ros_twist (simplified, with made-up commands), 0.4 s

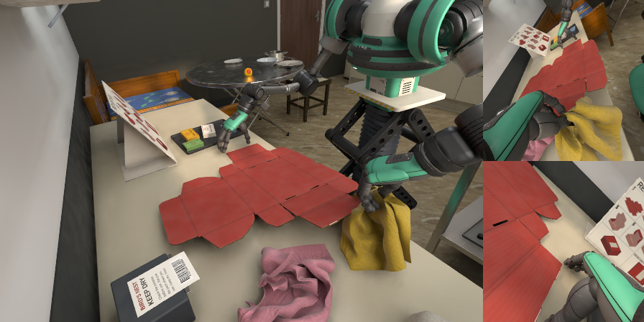R 548 -119 813, 3 1 -100, 96 28 3, 96, tips 16 -12 122, 21 106 124, 4 107 125, -13 107 122, -28 104 102. L 370 436 927, 0 -1 -100, -57 82 -1, 0, tips 22 -53 123, 21 -69 126, 4 -47 125, -12 -52 122, -28 -55 109. Base. Camera 717 743 1298, -18 -82 -54, -96 26 -8

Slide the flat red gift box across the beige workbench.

right_twist: {linear: {x: 0.000, y: 0.000, z: 0.000}, angular: {x: 0.00, y: 0.00, z: 0.00}}
right_gripper: {position: 0.096}
right_thumb: {thumb_x: 0.000, thumb_y: 0.000, thumb_z: 0.000}
right_index: {index_x: 0.000, index_y: 0.000, index_z: 0.000}
right_middle: {middle_x: 0.000, middle_y: 0.000, middle_z: 0.000}
right_ring: {ring_x: 0.000, ring_y: 0.000, ring_z: 0.000}
right_little: {little_x: 0.000, little_y: 0.000, little_z: 0.000}
left_twist: {linear: {x: 0.000, y: 0.000, z: 0.000}, angular: {x: 0.00, y: 0.00, z: 0.00}}
left_gripper: {position: 0.000}
left_thumb: {thumb_x: 0.000, thumb_y: 0.000, thumb_z: 0.000}
left_index: {index_x: 0.000, index_y: 0.000, index_z: 0.000}
left_middle: {middle_x: 0.000, middle_y: 0.000, middle_z: 0.000}
left_ring: {ring_x: 0.000, ring_y: 0.000, ring_z: 0.000}
left_little: {little_x: 0.000, little_y: 0.000, little_z: 0.000}
cmd_vel: {linear: {x: 0.000, y: 0.000}, angular: {z: 0.000}}
